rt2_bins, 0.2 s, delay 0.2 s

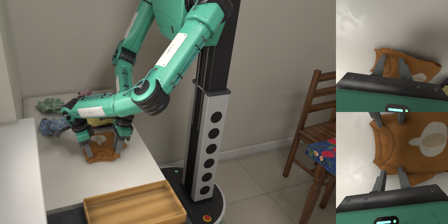R 400 157 812, 22 -1 -98, 1 -100 1, 30. L 516 142 812, -22 1 -97, 0 -100 -1, 33. Base. Camera 680 1265 1633, -36 -79 -49, -92 38 7

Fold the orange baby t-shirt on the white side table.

0 128 128 127 128 128 128 185 128 128 127 128 128 128 178 128 128 128
